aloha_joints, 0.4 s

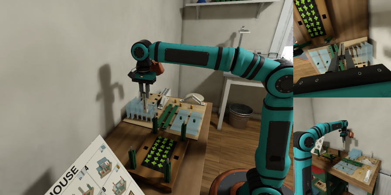R joints 0 4 82 0 94 95, 696 -1 237, 0 0 -100, 100 -9 0, 19. Camera 423 697 620, 31 -83 -47, -94 -33 -4
[0.001, 0.072, 1.429, -0.005, 1.634, 1.661, 0.18]

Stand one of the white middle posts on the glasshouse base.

[-0.184, 0.027, 1.492, 0.003, 1.617, 1.855, 0.00]
